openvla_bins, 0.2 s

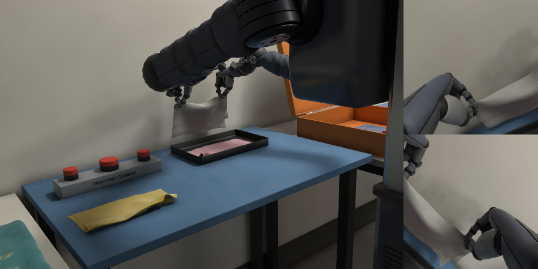R 77 -151 1541, -16 83 53, -71 -47 53, 0, tips 16 41 123, 17 55 124, 7 45 63, -10 43 56, -22 42 51. L -80 -109 1436, -16 84 53, 62 50 -61, 0, tips 16 -40 123, 17 -54 124, 7 -45 63, -11 -43 56, -22 -42 51. Base. Camera 441, -6 -96 -26

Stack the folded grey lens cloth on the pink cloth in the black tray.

119 131 143 137 126 133 0 128 128 128 128 128 128 128 128 128 128 128 128 128 128 128 119 131 142 137 126 134 0 128 128 128 128 128 128 128 128 128 128 128 128 128 128 128 128 128 128
